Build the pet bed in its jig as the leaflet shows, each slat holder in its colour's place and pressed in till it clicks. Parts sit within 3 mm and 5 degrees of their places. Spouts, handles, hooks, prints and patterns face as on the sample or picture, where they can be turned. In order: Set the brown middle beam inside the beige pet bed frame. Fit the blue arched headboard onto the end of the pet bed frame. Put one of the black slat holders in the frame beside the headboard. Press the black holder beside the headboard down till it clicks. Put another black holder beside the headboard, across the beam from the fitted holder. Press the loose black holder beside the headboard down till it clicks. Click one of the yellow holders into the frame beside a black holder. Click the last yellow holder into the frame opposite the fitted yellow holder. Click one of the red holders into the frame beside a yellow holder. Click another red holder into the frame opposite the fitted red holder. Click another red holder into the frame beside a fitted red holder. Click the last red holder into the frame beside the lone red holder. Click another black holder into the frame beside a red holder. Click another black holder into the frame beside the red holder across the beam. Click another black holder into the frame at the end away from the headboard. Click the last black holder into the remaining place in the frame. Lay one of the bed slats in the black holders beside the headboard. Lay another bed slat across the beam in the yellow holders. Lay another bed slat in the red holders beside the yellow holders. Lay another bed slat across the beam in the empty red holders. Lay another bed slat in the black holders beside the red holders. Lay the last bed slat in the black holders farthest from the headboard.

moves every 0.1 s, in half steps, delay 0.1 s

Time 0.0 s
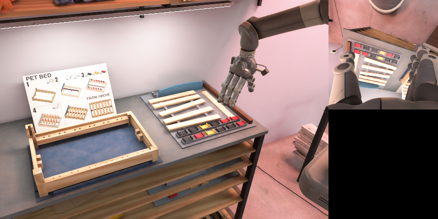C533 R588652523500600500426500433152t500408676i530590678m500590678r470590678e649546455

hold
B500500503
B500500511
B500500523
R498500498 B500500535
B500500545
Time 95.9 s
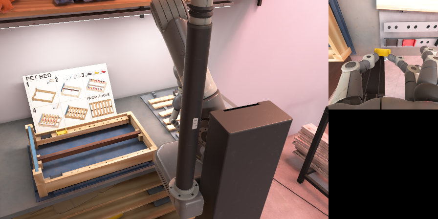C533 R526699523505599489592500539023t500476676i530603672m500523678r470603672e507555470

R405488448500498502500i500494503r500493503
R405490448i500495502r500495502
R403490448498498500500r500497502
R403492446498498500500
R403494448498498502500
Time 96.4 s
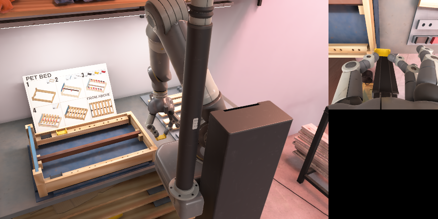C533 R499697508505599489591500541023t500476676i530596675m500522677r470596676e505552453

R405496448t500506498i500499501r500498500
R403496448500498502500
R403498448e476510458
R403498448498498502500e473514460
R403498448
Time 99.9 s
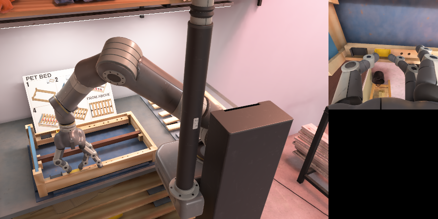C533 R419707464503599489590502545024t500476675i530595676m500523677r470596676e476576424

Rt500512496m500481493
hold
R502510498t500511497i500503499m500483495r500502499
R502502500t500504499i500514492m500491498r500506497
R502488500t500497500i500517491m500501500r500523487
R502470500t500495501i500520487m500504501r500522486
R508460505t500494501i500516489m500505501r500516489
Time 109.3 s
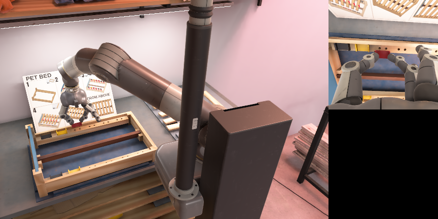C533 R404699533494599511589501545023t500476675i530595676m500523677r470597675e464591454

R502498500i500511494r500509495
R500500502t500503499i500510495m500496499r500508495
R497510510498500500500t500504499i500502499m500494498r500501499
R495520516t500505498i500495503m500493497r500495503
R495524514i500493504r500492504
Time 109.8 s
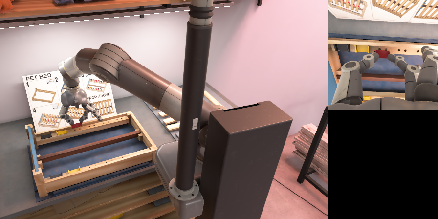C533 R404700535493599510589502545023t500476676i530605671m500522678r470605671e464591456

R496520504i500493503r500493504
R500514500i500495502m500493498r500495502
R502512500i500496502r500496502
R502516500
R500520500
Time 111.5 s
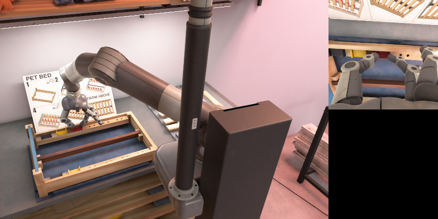C533 R403706536493599510589502545024t500475675i530607670m500522677r470610668e463595458

R533474505
R561486511498500498500e518468499
R586492517496500498500e524464504
R600496522
R604500522496500498500
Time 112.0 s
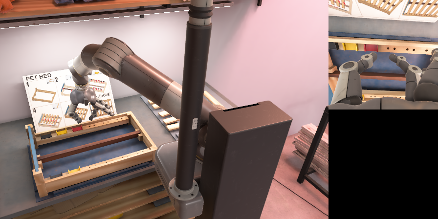C533 R416699538494599508589501545033t500471676i530624657m500527678r470624657e467586458

R606502519496500496500
R606502521496500496500
R606502521
R606502521496502496500
R604502520
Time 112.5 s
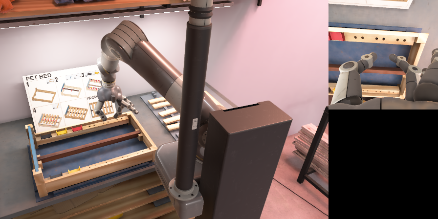C533 R445700544495600505589502545033t500471676i530624657m500527678r470624657e477575464

R604502522496500496500
R606502521
R606502521496500496500e529486530
R604502520e527488530
R604502522498500498500e531490534
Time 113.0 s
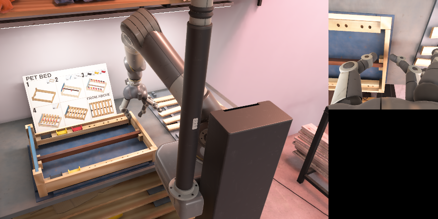C533 R478700551498600501589501545033t500471676i530624657m500527678r470624657e488569474

R606502521496500498500
R608502521496500496500
R604502522
R604502520498500496500
R606502519496500496500
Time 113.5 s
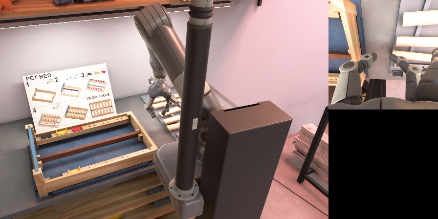C533 R507701557499600499589501545033t500471676i530624657m500527678r470624657e498567485

R606502521496502498500
R606502521496502498500
R604502522498500496500
R604502522498500496500
R604502522
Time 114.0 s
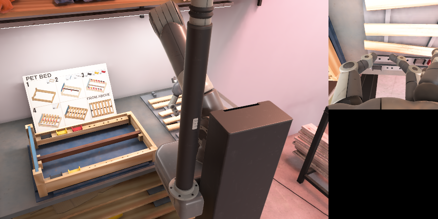C533 R536701563501600495589501545033t500471676i530624657m500527678r470624657e509568497

R606502521496500498500
R606502519e536522547
R604504520498500496500e538524545
R604502522498500496500e546524542
R606502521498500498500
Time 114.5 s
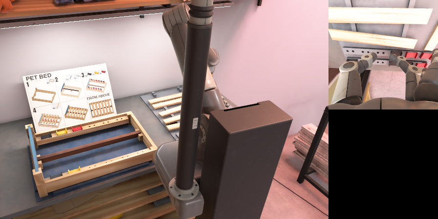C533 R566702568503600491589501545033t500471676i530624657m500527678r470624657e522574510

R604504520498500498500
R592510517498500496500
R573514514
R545520510500500498500
R520524504
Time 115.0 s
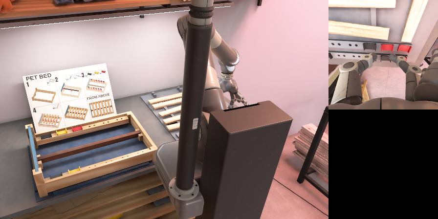C533 R590705573504599489589501545033t500471676i530624657m500527678r470624657e534582520

R506518502
hold
hold
hold
R500524500
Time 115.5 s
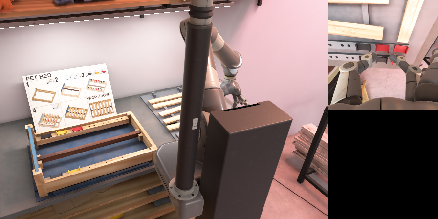C533 R592708574505599489589501545033t500471676i530624657m500527678r470624657e534583521

R500544500
R500542500
R498526500
hold
R500502500
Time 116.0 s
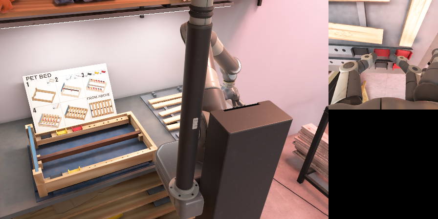C533 R592716574505599489589501545033t500471676i530624657m500527678r470624657e535587524

Rt500504500m500496500
Rm500495500
Rt500504500
Rt500504500m500501500
Rt500505500m500501500
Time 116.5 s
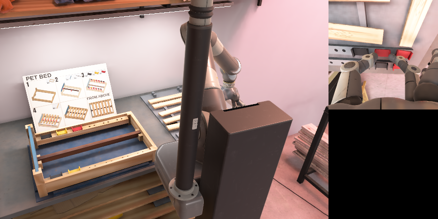C533 R592716574504599489589501545028t500474676i530624657m500526678r470624657e535587524

hold
R502504500t500505500
Rt500503499i500499501m500495499r500499501
Rt500505498i500497503m500491497r500494505
R502500500i500494505m500491497r500493506
R500496500t500505499i500492506m500492498r500492506
R500484500t500506498i500492506m500491497r500492506
R500472498i500492506r500492506
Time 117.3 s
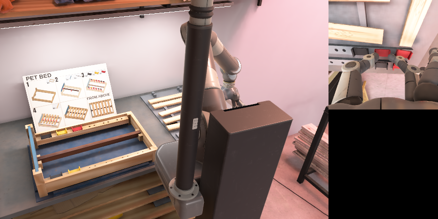C533 R592715574505599489589501545023t500476676i530617662m500523678r470616664e535586523

R491464493i500492505r500492505
R479462486i500492505r500492505
R456466472i500492505r500492505
R432474457i500493504r500492505
R418482449i500493504r500492504
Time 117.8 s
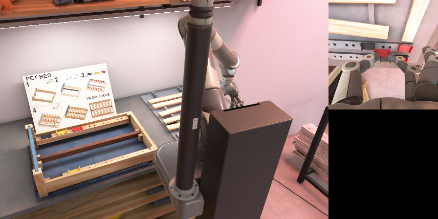C533 R587707570505599490589500545023t500476676i530607669m500523678r470605671e531579517

R413488443498500500500i500493504e444464450
R413490443
R411492443i500494503r500497501
R411492443
R411490443
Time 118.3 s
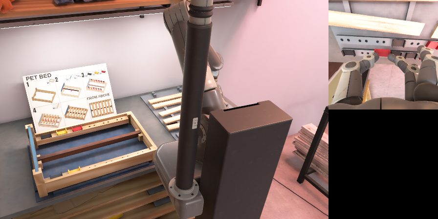C533 R561703553505599489589500545023t500476676i530596675m500523678r470596676e515566498

R411490443
R411492443
R411492443
R411490443
R413490443
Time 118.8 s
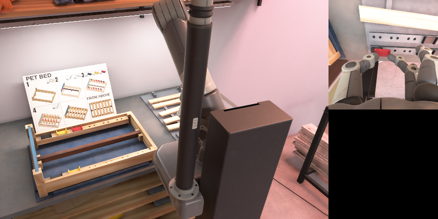C533 R536700537505599489589500545023t500476676i530595676m500523678r470595676e507558480

R413490443
R411492443e483486437
R411492443e485490439
R413492443e491490443
R413492443e494492446
